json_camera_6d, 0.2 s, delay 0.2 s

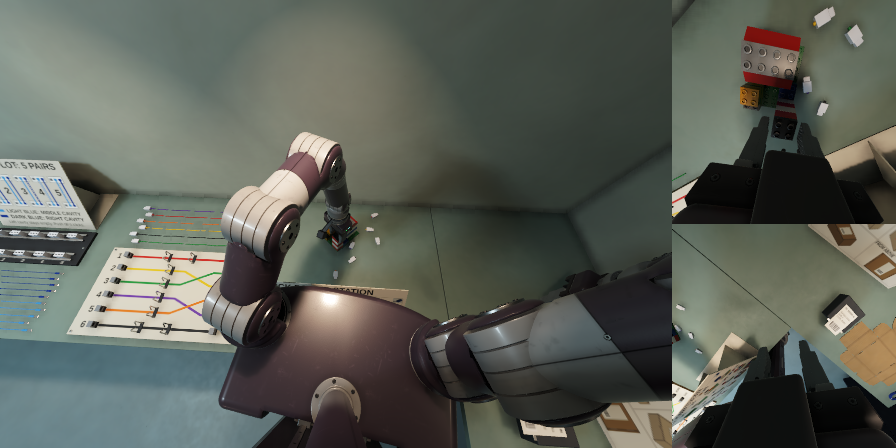R 462 181 502, 1 51 86, 75 57 -34, 42. L 7 39 915, 0 50 87, 67 64 -37, 42. Base. Head 12 60. Camera 928, 0 -50 -87
{"right": {"position": [0.462, 0.181, 0.502], "rotation": [0.664, -0.648, 0.374, 0.748, 0.570, -0.339], "gripper": 0.042}, "left": {"position": [0.007, 0.039, 0.915], "rotation": [0.740, -0.581, 0.338, 0.672, 0.642, -0.370], "gripper": 0.042}, "base": [0.000, 0.000, 0.000], "head": [0.208, 1.047]}

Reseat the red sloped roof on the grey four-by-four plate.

{"right": {"position": [0.455, 0.175, 0.505], "rotation": [0.664, -0.647, 0.375, 0.748, 0.570, -0.339], "gripper": 0.084}, "left": {"position": [0.000, 0.022, 0.878], "rotation": [0.729, -0.592, 0.345, 0.685, 0.632, -0.363], "gripper": 0.042}, "base": [0.000, 0.000, 0.000], "head": [0.209, 1.047]}
